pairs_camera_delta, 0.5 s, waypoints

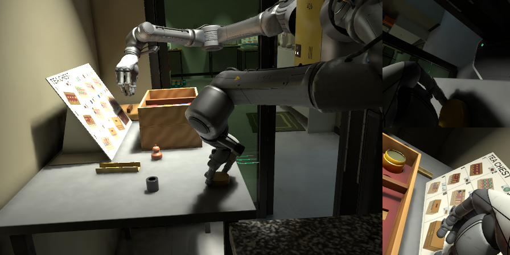R -241 -141 1233, 3 98 22, -33 21 -92, 19, tips 16 33 134, 26 68 136, 7 68 135, -11 43 71. L 69 121 796, -22 85 49, -61 27 -74, 32, tips 13 -16 134, 16 -82 135, 7 -47 76, -10 -43 68. Base. Camera 372, -5 -95 -30

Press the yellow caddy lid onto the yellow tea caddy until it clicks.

R: position x=+0 y=+0 z=+0 grip=+1 thumb thumb_x=+0 thumb_y=-1 thumb_z=+0 index index_x=+0 index_y=+0 index_z=+0 middle middle_x=+0 middle_y=+0 middle_z=+0 ring ring_x=+0 ring_y=+0 ring_z=+0 | L: position x=-4 y=-27 z=-4 rotation rx=-0.1 ry=-1.2 rz=-0.4 grip=-15 thumb thumb_x=+2 thumb_y=-28 thumb_z=-6 index index_x=+3 index_y=+27 index_z=-7 middle middle_x=+0 middle_y=+0 middle_z=-6 ring ring_x=+0 ring_y=-1 ring_z=-6
